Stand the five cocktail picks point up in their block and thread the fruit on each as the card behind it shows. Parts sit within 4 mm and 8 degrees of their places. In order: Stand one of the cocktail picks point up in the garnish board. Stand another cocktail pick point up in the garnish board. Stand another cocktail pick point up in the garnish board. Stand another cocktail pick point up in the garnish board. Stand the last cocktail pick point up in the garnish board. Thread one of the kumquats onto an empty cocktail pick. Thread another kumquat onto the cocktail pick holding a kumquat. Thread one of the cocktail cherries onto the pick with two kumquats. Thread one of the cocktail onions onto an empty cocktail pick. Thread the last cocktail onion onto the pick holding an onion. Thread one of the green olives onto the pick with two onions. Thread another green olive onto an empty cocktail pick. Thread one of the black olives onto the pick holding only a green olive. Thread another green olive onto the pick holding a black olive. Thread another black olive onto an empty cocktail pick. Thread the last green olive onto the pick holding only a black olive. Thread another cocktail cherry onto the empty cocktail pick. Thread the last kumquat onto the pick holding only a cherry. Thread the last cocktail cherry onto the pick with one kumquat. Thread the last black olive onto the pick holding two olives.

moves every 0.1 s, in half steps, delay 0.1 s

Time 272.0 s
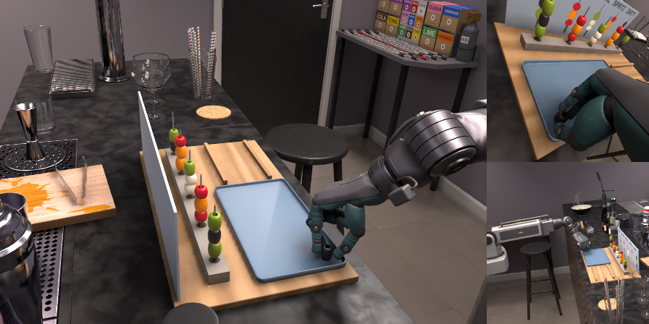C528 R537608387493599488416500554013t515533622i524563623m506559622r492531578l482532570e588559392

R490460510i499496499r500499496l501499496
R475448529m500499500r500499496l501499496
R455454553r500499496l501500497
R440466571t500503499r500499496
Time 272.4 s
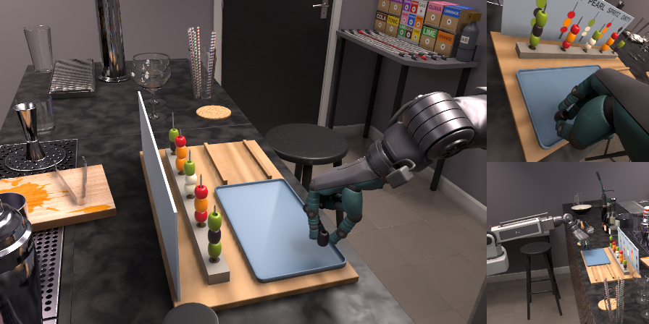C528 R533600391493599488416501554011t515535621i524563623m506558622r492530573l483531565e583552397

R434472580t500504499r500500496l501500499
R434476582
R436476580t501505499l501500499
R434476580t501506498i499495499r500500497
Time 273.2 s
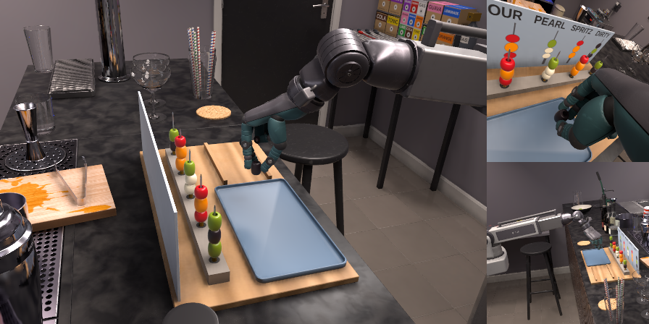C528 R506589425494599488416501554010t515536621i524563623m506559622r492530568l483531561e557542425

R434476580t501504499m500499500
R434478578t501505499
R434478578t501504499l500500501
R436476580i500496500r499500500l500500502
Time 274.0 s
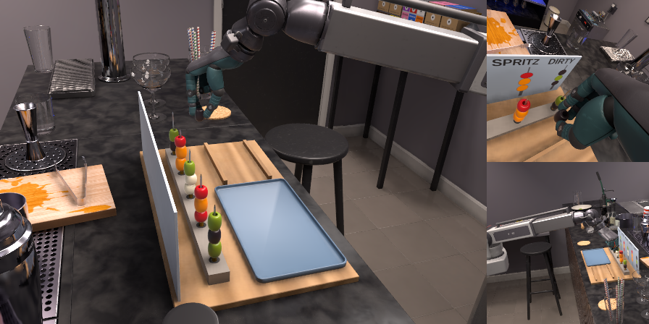C528 R479580457493599487416501554010t515535622i524562623m506558622r492530568l483530561e533534450

R435498523t502507498m500498499
R452502503t502508498r500500498l501501500
R477502496i499495499r500500497l501501499
R495500497
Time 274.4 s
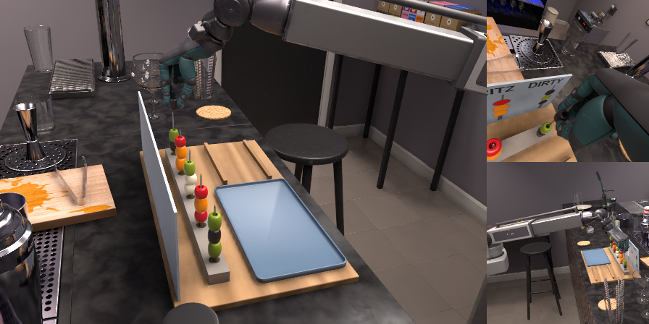C528 R466579464493599488416501554009t515535622i524562623m506557622r492530568l483531561e519533456

Rr500500497
hold
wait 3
R499498496
hold
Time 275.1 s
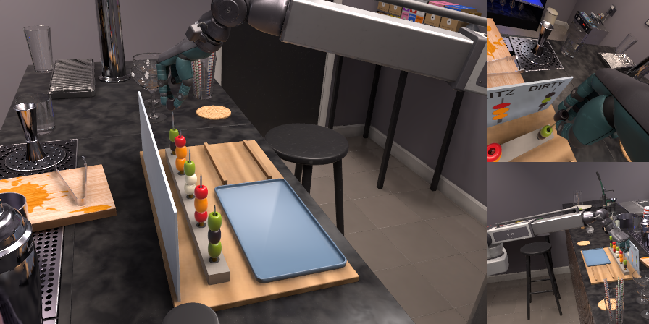C528 R466579464493599488416501554009t515536622i524562623m506557622r492530566l483531559e519533456

hold
R500500500
R500502500
R502510502
R505518503
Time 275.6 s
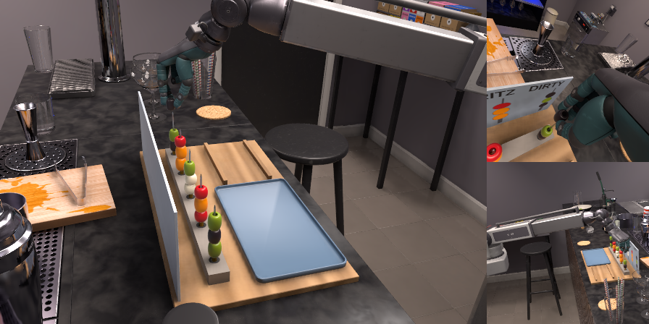C528 R466579464493599488416501554009t515536622i524562623m506557622r492530566l483531559e519533456

R502528502
R502534500
R500542498
R500542498
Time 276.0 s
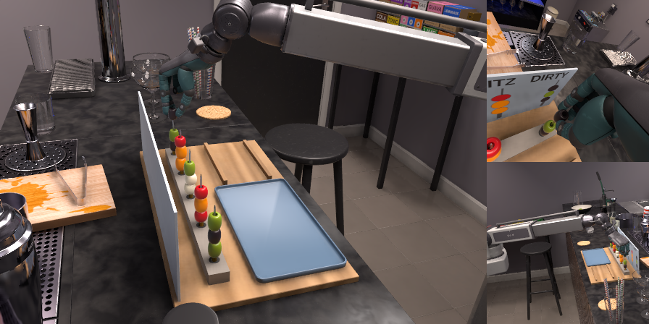C528 R467586465493599488416501554009t515536622i524562623m506557622r492530566l483531559e520540457

R500528498
hold
Rt502508497i498494499m500500501l501500500
hold
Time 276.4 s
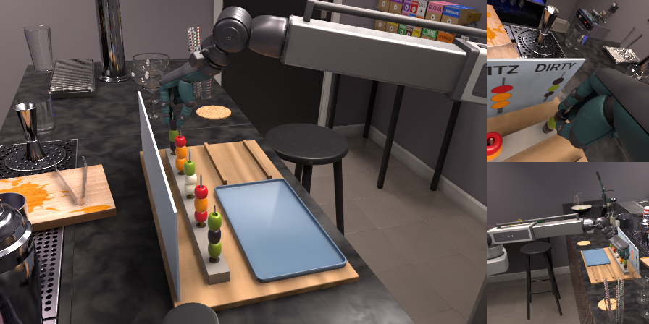C528 R467590465493599488416501554009t515536622i524562623m506557622r492530566l483531559e520543457

Rt502506498i499496499
Rt501502500i500498500m500500499r500500499
Rt500499500i501500500r500500501l500500501
Ri500501500m500501499
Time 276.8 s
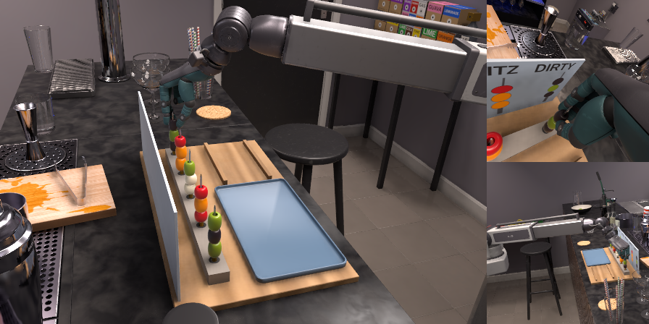C528 R467590465493599488416501554010t515534622i524562623m506557622r492530566l483531559e520543457

Rt500499500i500501500m500502500
Ri500501500r500500499
Rt500497500i500503500m500504500r500500499
Rt500494500i500506500m500507501r500500503l500500502
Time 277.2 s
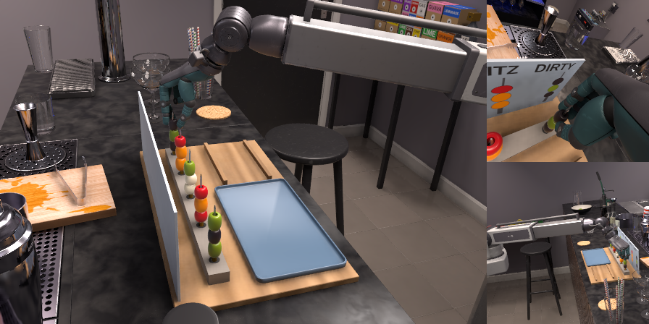C528 R467590465493599488416501554014t515533622i524564623m506560622r492530567l482531559e520543457

Ri500505500m500507501r499500505l500501504
Ri500502500r499500506l500501507
Rr499500506l500501505
Rm500501500r500500505
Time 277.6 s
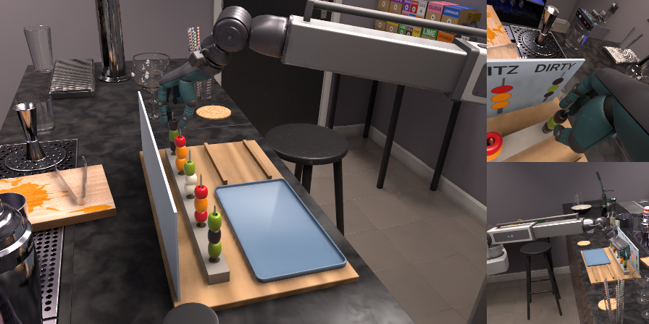C528 R467590465493599488416501554025t515528622i524568623m506567623r492530573l482532565e520543457

Rm500501500r500501503l500501502
Rr500502503l500500505
hold
Rl500500503
hold
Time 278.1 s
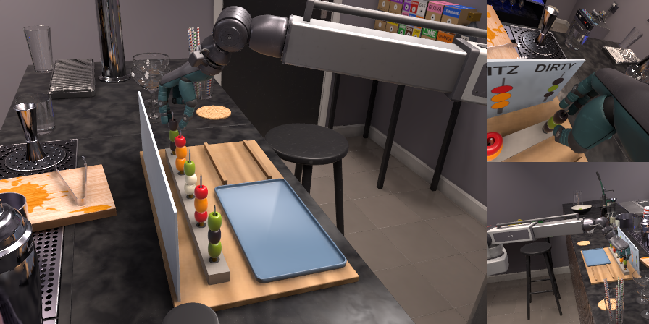C528 R467590465493599488416501554025t515528622i524568623m506567623r491532578l482532570e520543457

R500496500t500499500i500501500m500501500
R505480507t500495500i500504500m500505500
R513462516t500492500i500507500m500508500
R529462523t500491500i500508500m500509500
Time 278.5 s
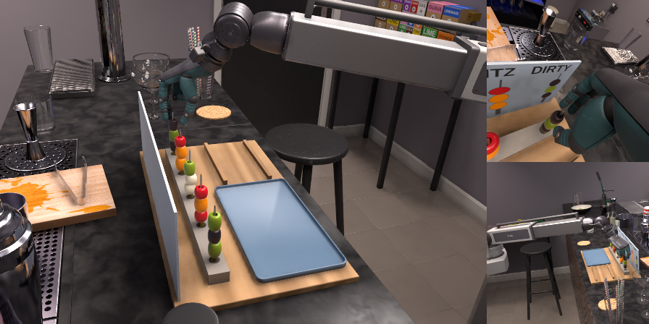C528 R468586466493599488416501554033t515524622i524572623m506572623r491532578l482532570e522539458

R546470526
R568476513
R582478494
R590476481
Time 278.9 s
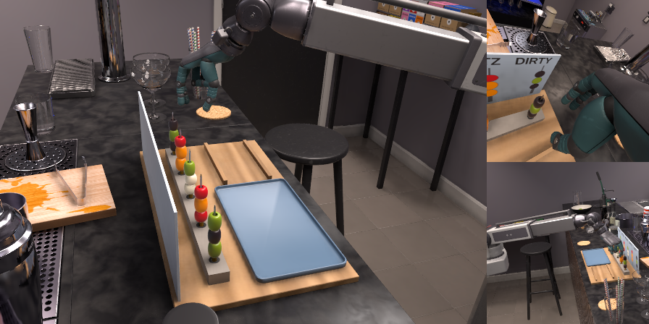C528 R481580469492599488416500554045t515518622i524577623m506578623r491532578l482532570e535535460

R589476475
R579482477
R562486482
R535492489
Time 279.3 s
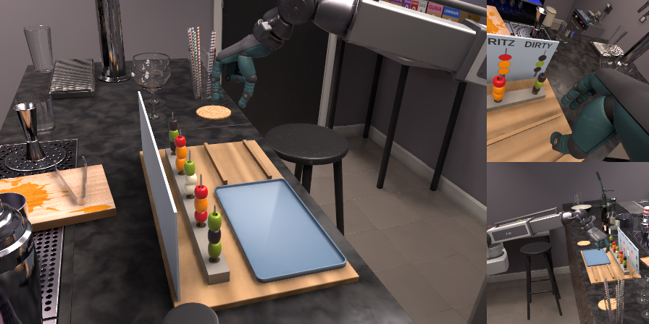C528 R497576465492599488416500554045t515518622i524577623m506578623r491532578l482532570e549532457

hold
hold
hold
hold
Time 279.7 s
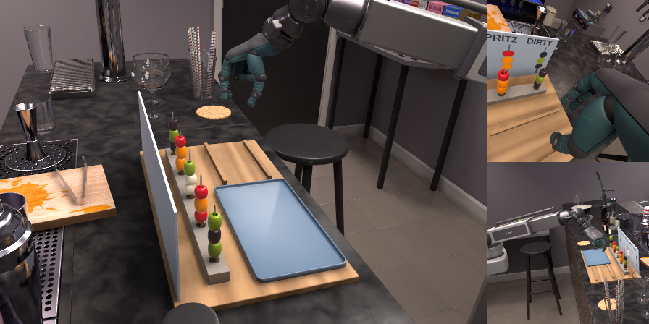C528 R500576465493599488416501554045t515518622i524577623m506578623r491532578l482532570e553531456

hold
hold
hold
hold
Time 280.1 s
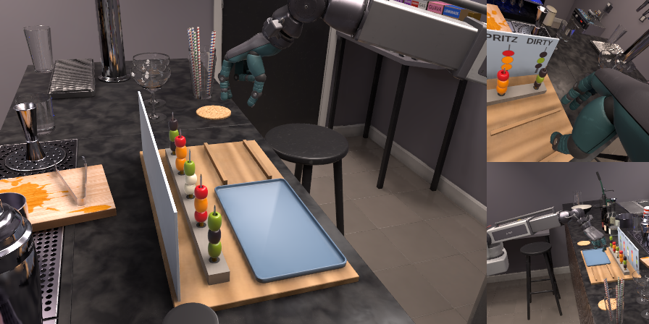C528 R500576465493599488416501554045t515518622i524577623m506578623r491532578l482532570e553531456

hold
hold
hold
hold
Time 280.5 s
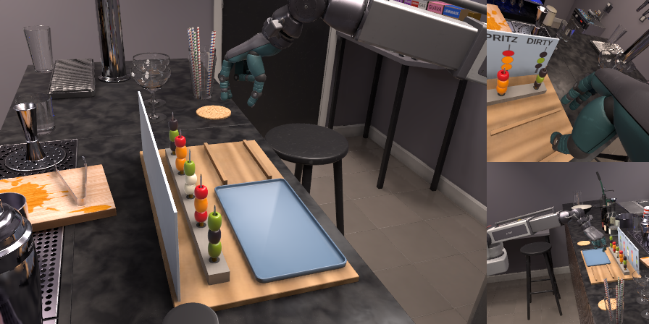C528 R500576465493599488416501554045t515518622i524577623m506578623r491532578l482532570e553531456

done
